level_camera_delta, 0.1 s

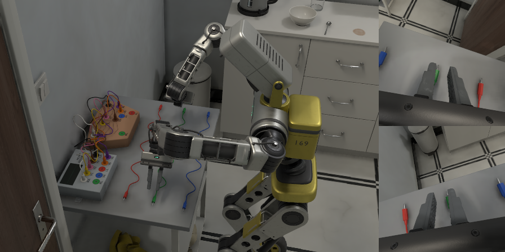R -13 1363 1760, 13 72 68, 96 7 -26, 21. L -115 1366 1251, -13 73 -67, -99 -6 12, 21. Base. Camera 1436, 1 65 76, 100 -1 0

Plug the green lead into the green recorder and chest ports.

R503524500508494493500 L502523499489506497500 B500500500
